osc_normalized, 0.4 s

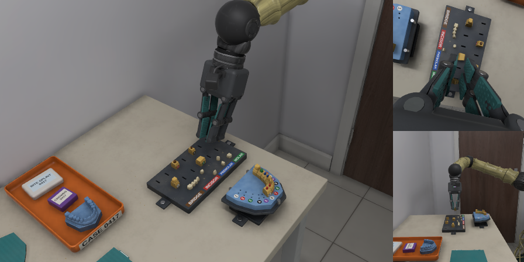R 706 -312 89, 25 28 -93, 76 -65 0, 15. Base. Camera 687 355 635, 6 -77 -63, -100 -3 -6

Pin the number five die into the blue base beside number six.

[-0.187, 0.399, 0.211, -0.004, 0.011, -0.356, 0.83, 0.000, 0.000, 0.000]
